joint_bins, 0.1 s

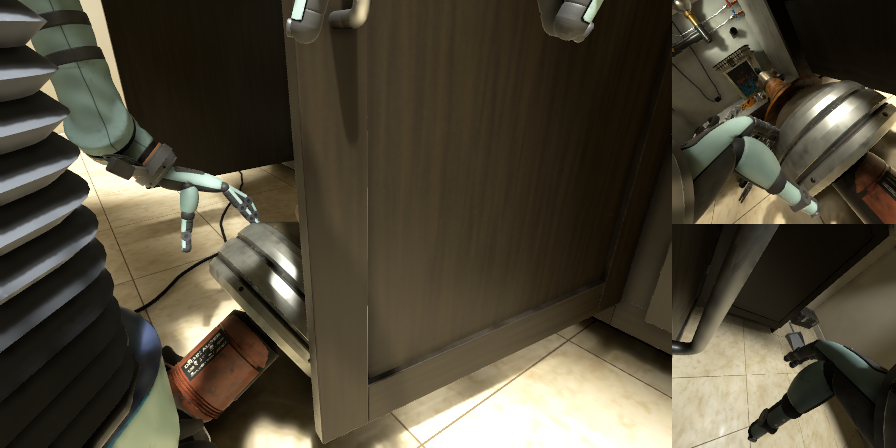R joints 56 9 -65 104 126 125 -147, 438 76 499, 0 0 -100, 100 0 0, 81, tips 13 -10 103, 18 89 104, 3 90 105. L joints -12 26 -23 62 59 39 -4, 155 392 228, 24 -15 -96, -74 -66 -8, 81, tips 13 11 103, 16 -94 102, 2 -96 104. Torso joints 24. Camera 438 -109 494, -19 89 -42, 98 20 -3

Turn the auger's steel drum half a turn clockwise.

128 128 128 128 128 128 128 255 128 128 128 128 128 128 128 128 128 123 120 139 138 138 119 110 242 128 128 128 128 129 128 128 129 128 128
